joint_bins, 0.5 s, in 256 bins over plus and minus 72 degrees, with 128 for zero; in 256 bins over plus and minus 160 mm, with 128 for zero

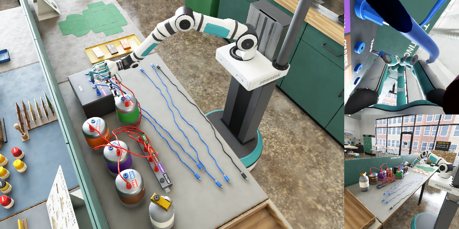R joints 29 65 72 -37 -54 52, 874 -305 250, 100 0 -1, 1 -47 88, 8, tips 0 -11 146, 4 -2 142, 9 8 146, -9 9 147, -13 -3 145. Torso joints 747. Base. Camera 1008 910 1285, -30 -56 -78, -88 47 0

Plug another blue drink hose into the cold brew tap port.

128 129 127 128 128 128 0 128 127 129 129 128 128 129 129 129 127 129 129 128 128 128 128 128 128 128
